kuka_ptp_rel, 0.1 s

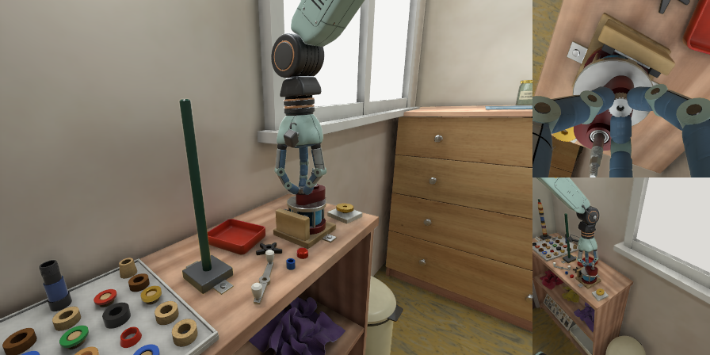R joints 23 24 100 5 46 -1, 436 -193 110, -1 0 -100, 91 -42 -1, 13, tips 0 -15 146, 12 7 146, -13 7 145. Torso joints 194. Base. Camera 302 323 289, 37 -89 -28, -93 -37 -5

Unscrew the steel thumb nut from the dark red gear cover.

PTP_REL {A1 -0.02, A2 0.00, A3 0.01, A4 -0.04, A5 -0.01, A6 -3.23}
GRIP(0.2)
